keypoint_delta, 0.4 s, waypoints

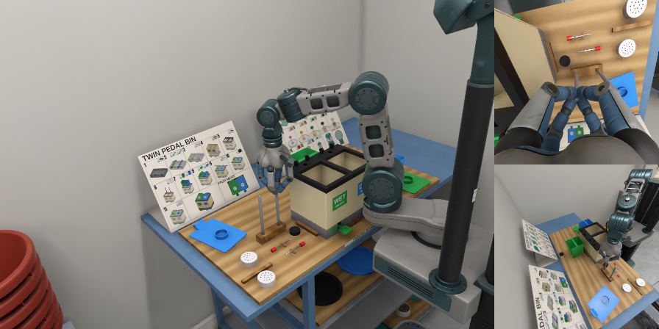R 24 732 1177, 0 100 0, -96 0 29, 4, tips 0 -11 157, 12 0 156, 0 12 157, -12 0 157. Base. Camera 926, -5 48 88, 100 10 0

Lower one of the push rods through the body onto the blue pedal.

R500479500495500501504500499t500512493i483500490m500482489r517500490 B500500500
